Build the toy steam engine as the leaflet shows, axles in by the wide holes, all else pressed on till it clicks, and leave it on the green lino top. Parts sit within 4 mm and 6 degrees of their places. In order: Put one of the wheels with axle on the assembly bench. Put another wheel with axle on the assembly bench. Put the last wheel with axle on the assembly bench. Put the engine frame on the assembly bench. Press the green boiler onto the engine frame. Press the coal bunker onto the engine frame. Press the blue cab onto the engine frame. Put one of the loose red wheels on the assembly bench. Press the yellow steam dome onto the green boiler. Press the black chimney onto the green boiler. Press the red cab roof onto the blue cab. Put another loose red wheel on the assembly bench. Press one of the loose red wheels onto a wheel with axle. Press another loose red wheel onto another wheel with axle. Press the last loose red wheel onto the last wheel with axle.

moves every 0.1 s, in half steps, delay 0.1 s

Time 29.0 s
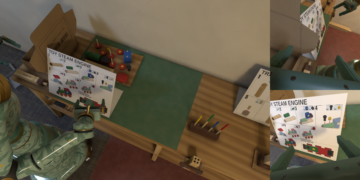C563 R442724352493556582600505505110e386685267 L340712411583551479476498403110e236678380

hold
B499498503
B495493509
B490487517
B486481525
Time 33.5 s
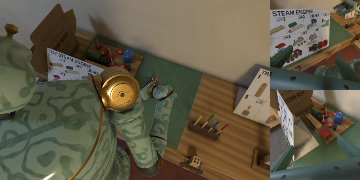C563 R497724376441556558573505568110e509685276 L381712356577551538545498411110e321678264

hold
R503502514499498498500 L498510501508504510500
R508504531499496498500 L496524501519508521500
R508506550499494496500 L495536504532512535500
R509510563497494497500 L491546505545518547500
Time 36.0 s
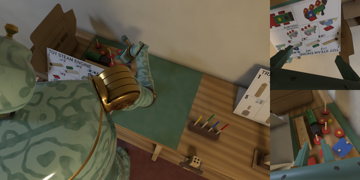C563 R471743433439571536552500585030e507692342 L380727359550530581431457559110e322678255

L507486495555536554500
L507484495556536554500
L507484495559538555500
L508484493558538553500
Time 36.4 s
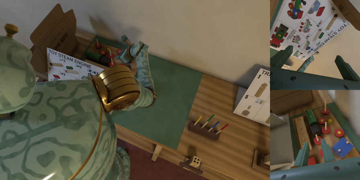C563 R471743433439571537552500585030e507692342 L381724357562520576475413543110e322678257

L508486493558538551500
L505488492558538551500
L505492490558540553500
L500496489556542554500
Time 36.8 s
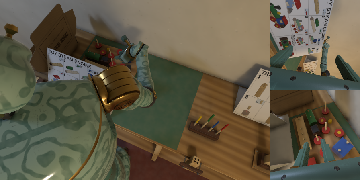C563 R471743433439571537552500585030e507692342 L383721356576516563520402500110e320677260

R500500500 L498500488554544552500
L493506488552546553500
L486512490548546554500
L476518494547546557500
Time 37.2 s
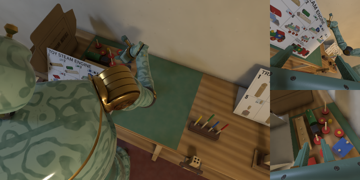C563 R471743433439571537552500585030e507692342 L382721353586526545548428450110e317674266

L465522498543546558500e472462540
L455522504540544560500
L448520509533540558500
L447518512526532552474
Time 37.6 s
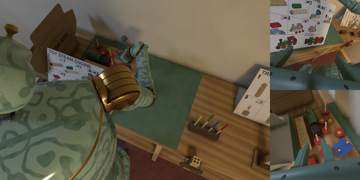C563 R471743433439571537552500585030e507692342 L376725352583547530548468418110e311666274

L457512510517522539500
L472506506509512524500
L486502503504506511500
hold
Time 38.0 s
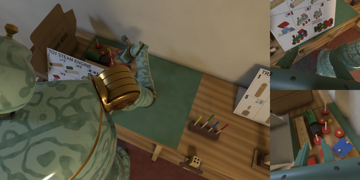C563 R471743433439571537552500585030e507692342 L365729355568570524534499406084e308661278

hold
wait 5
L502498499
hold
hold
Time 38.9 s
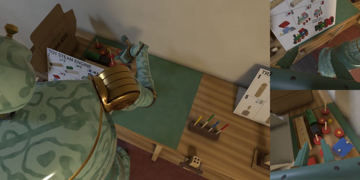C563 R471743433439571537552500585030e507692342 L365729355567570523533500406084e308660279

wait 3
Re502506499 Le497502499
hold
R502498499e506514498 L502498499e495506498
Re507518497 Le493508498
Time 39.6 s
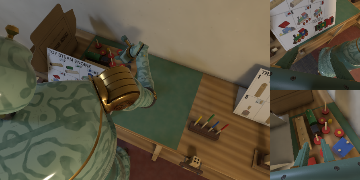C563 R471743433439571536552500585030e508693342 L365729355567570523533500406084e308661278

Re507520497 Le492510497
Re508518499 Le492510497
R500498500e508522499 L500498500e492512497
Re508526499 Le490514497
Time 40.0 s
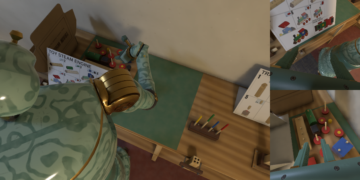C563 R471743433440571537552500585030e509697341 L365729355567570523533500406084e306663278

Re511528500 Le490516497
Re511528500 L502498499e490518497
Re511530502 Le490518497
R502498499e513532501 Le490520497
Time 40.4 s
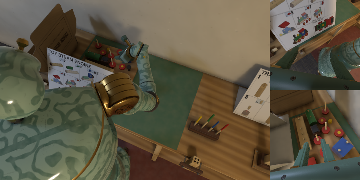C563 R471743433440571537552500585030e511703341 L365729355567571523533500406084e304666277

Re514532503 Le490522497
Re512532504 Le489522498
Re513534506 Le489522498
Re513534506 L502498499e489524498
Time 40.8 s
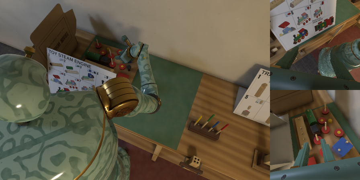C563 R471743433440571537552500585030e514710342 L365729355567571523533500406084e302671277

Re514534508 Le490524497
Re514532508 Le491524499
Re514532508 Le491524499
Re512532510 Le491524499
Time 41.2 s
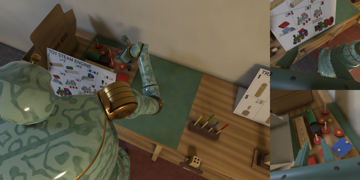C563 R471743433440571537552500585030e517717343 L365729355567571523533500406084e300676276

Re512532510 L502498499e492526501
Re512532510 Le492526501
Re513530512 Le490526502
Re511530513 Le491526504
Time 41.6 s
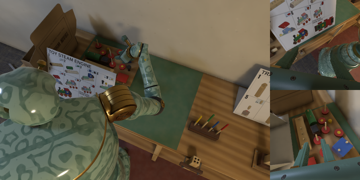C563 R471743433440571537552500585030e520724346 L365729355567571523533500406084e298682276

Re511530513 Le493526503
Re511530513 L501500497e493526503
R502498499e511530513 Le491526504
Re512530515 Le491526505
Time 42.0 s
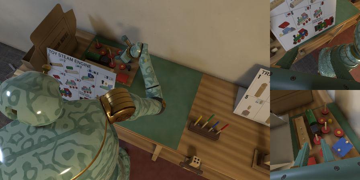C563 R471743433440571537552500585030e522731349 L365729355567571523533500406084e296687277

R499500498e510530515 Le492528507
Re511528517 Le492530507
Re511528517 Le492528507
Re509528518 L502500499e492528507
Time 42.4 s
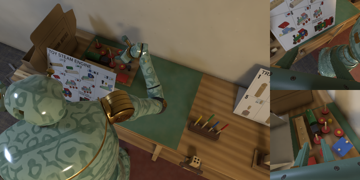C563 R471743433440571536552500585030e525737352 L365729355567571523533500406084e294693278

Re507526519 L502502499e493528509
R500500500e509524518 Le493528509
Re508522516 Le493524509
Re506518515 Le495520508
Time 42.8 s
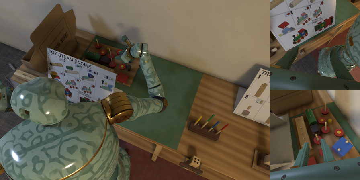C563 R471743433440571537552500585030e527743357 L365729355567571524533500406084e292699279

R500500500e504516511 Le497518508
Re504514509 Le496516506
Re504512509 Le496514506
L500502500
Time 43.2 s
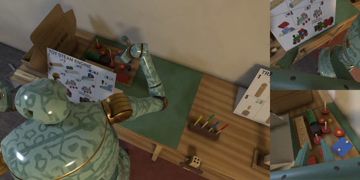C563 R471743433440571536552500585030e528746360 L365729355567571523533500406084e291703281

R500502500e502508506 Le498508505
R501502497e501508504
Re501508502
hold
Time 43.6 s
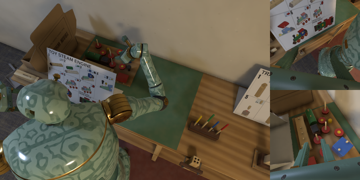C563 R471743433440571536552500586030e528748361 L365729355567571523533500406084e291705281

hold
hold
Re518486496
Re541464491
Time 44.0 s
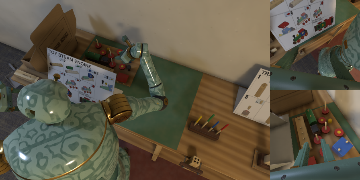C563 R471743433440571536552500586030e528748361 L365729355567571523533500406084e290705282

Re551448489
Re551442487
Re549438488
Re545436489
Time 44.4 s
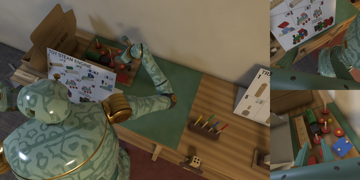C563 R471743433440571536552500586030e538738359 L365729355567571523533500406084e290705282

Re529454493
hold
hold
hold
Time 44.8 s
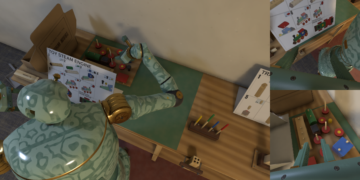C563 R471743433440571536552500586030e545728358 L365729355567571523533500406084e290705282

R493512505502494499500
R485528512500488500500
R477544517500484500500
R471556519500480500500
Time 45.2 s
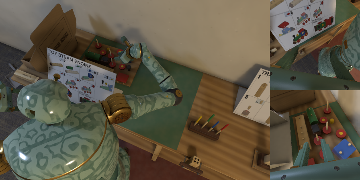C563 R469748435438571533547500589030e544728360 L365729355567571523533500406084e290706282

R465562522499478498500
R464562524499478498500
R467558521500482500500
R471550515502486499500
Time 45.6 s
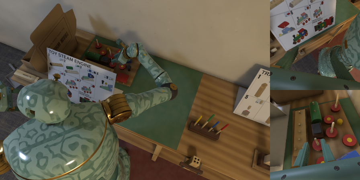C563 R462760439434572523533501594030e539730368 L365729355567571523533500406084e290705282

R478536508
R484524504
R492512501500500500500
hold
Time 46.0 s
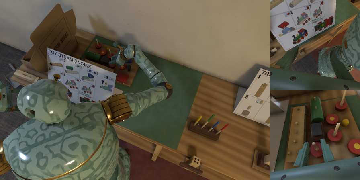C563 R457769441433572519527500596030e534735371 L365729355567571523533500406084e290705282

hold
R500498500500500500470
hold
hold
hold
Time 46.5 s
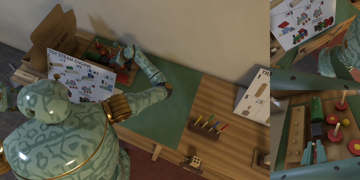C563 R457769442433572519527500596005e533735371 L365729355567571523533500406084e290706282

hold
hold
R502478499500502500500
R505454496501504502500
R513432482500506500500e524472491
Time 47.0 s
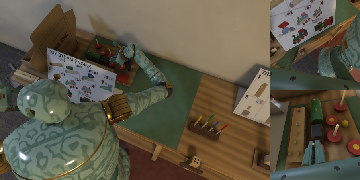C563 R457767442433572519528500596005e534734372 L365729355567571523533500406084e290706282

R525424465500508500500e536468476
R542442441500508500500e544478447
R554468422498506501500e542498420
R559488414498506501500e531520401
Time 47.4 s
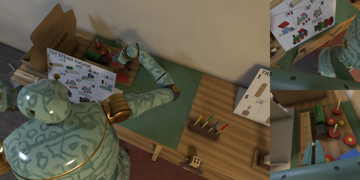C563 R464752432435572524534499594005e541728365 L365729355567570523533500406084e290706282

R563498412498506501500e519532390
R565504411497506499500e510532385
R564506410499506498500
R564506410499506498500
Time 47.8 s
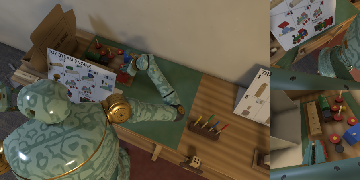C563 R478751413435571527539500592005e546735341 L365729355567570523533500406084e290705281

R564504410497506499500
R564504410497504499500
R564504410498504501500e466502380
R564504410498506501500e456498384
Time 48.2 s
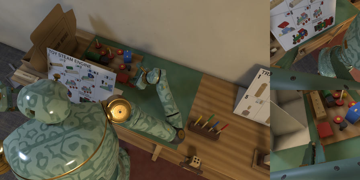C563 R492752393437572530543499590005e543736314 L365729355567570523533500406084e290705282

R564506410497506499500e456480384
R564506410497506499500e453468394
R564506410498506501500
R564508410498506501500e442470415
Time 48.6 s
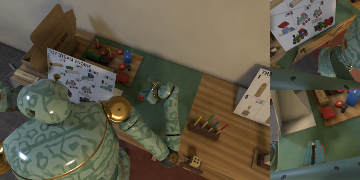C563 R506752374439572533547500588005e533733289 L365729355567570523533500406084e290706282

R561516413500506500500e438482432
R550538428500504500500e442502454
R535558446498502501500e456510474
R521558471e474510486
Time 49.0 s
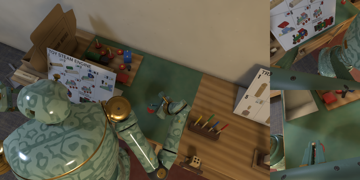C563 R517758357440571536551499586005e520730274 L365729355567570523533500406084e290706282

R508546488
R501524497
R499508498
hold
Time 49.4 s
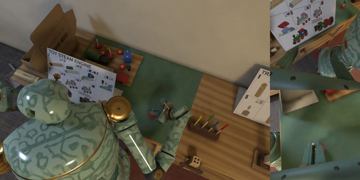C563 R519766355440571536551500586005e517732272 L365729355567571523533500406084e290706282

hold
R497510503
R491518505499502498500
R493518505
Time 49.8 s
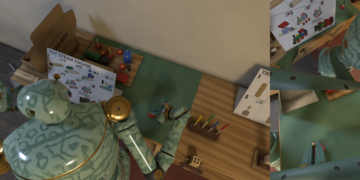C563 R518768355440572536551500586005e516732272 L365729355567571523533500406084e290706282

R496514501500500500500
R500512500
R502512499
R502512499
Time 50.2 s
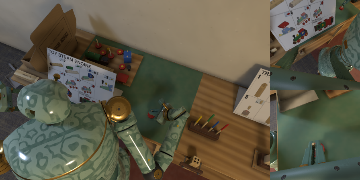C563 R518770356440572536551500586005e515733273 L365729355567570523533500406084e290705282

R500512500499500498525
hold
R500504500500500500500
hold
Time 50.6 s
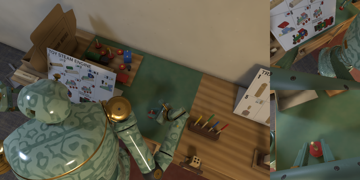C563 R518772356440572536551500586030e515734273 L365729355567571523533500406084e290706282

hold
hold
R500478500
R496458506500498500500
R483454530499496498500e525506521
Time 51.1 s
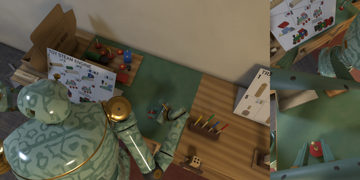C563 R518770356440572536551500586030e515733273 L365729355567571523533500406084e290706282

R470460556499494498500e536526544
R459474578500494500500
R452486589500494500500
R449492592499494498500
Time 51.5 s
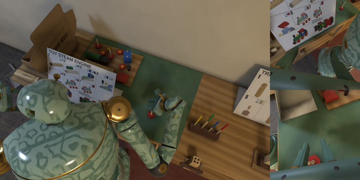C563 R512762367440573533548500588030e523737281 L365729355567571523533500406084e290705282

R447492593499494498500e546536598
R449492592501494497500e538534606
R449492592501494497500e533526610
R449492592500494500500e528516613
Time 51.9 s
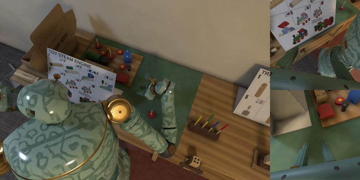C563 R500761387440574529543500590030e534744303 L365729355567571523533500406084e290706282

R449492592500494500500e522508616
R449492592501494497500e516500616
R449492592501494497500e509494614
R451492591499494498500e501488611
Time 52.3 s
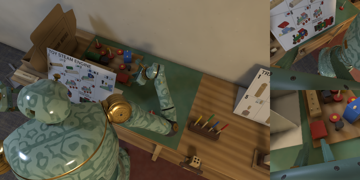C563 R489759407439575525539501592030e539746329 L365729355567571523533500406084e290706282

R451494591499494498500e494484609
R449494592502494499500e486480606
R449492592502494499500e479478602
R449492592501494497500e469476599
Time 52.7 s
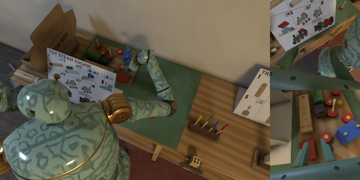C563 R478758427439576521534501594030e538742354 L365729355567571523533500406084e290706282

R450492589501496497500e457478595
R453492586502496499500e450484583
R456494576502494499500e447486574
R464496558
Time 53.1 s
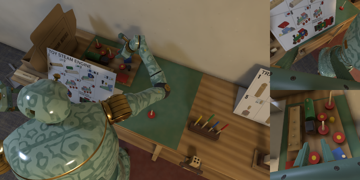C563 R467756447440578518530501595030e529737375 L365729355567571523533500406084e290706282

R476496539502498499500
R488500519
hold
hold
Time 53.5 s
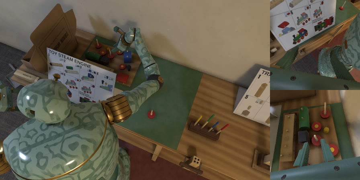C563 R462756456440578517528500596030e522734384 L365729355567571523533500406084e290705282

hold
R490514502
R479530506
R469544509
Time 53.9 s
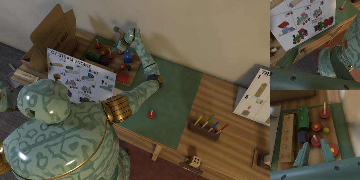C563 R461757456440578517528500596030e522735384 L365729355567571523533500406084e290705282

R467548510498500501500
R472542506
R482528504
R492514501
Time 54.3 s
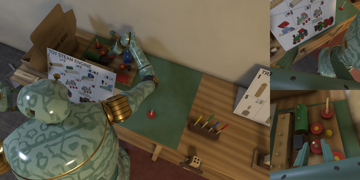C563 R455767458439578516527501596030e516739385 L365729355567571523533500406084e290705282

hold
hold
R500498500500500500470
hold
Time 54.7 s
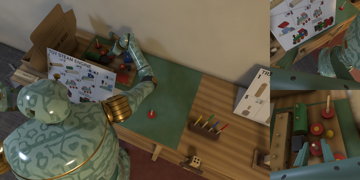C563 R453769459439578517528501596030e515740385 L365729355567571523533500406084e290705282

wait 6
R502498499
hold
hold
hold
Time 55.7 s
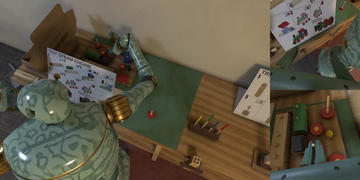C563 R454769459439578516528501596005e515740385 L365729355567571523533500406084e290705282

R501478497
R503454492e508490503
R512440476
R525440454
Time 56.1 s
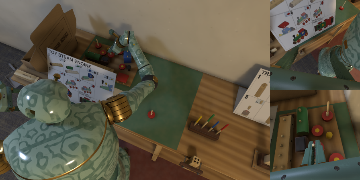C563 R454762457439578517528501596005e516739385 L365729355567571523533500406084e290706282

R539456432
R547478414e568500436
R552490406e565504422
R552494406e560504415
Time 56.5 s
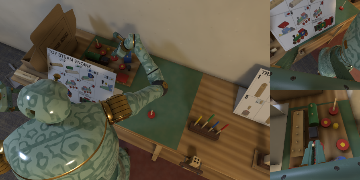C563 R463754442440578518528500596005e528737376 L365729355567570523533500406084e290706282

R552494406e551504414
R551494404e541510410
R551494404e531512405
R552494406e523514402
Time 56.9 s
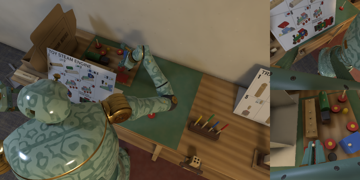C563 R474753421439578518528500596005e539739357 L365729355567570523533500406084e290706282

R554496405e514512401
R554496405
R552494406
R552494406
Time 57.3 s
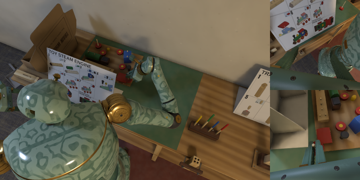C563 R486751401439578517528500596005e542742334 L365729355567570523533500406084e290706282

R552496406500500500500
R551496404e479488386
R551494404e474480390
R554494405e470468392
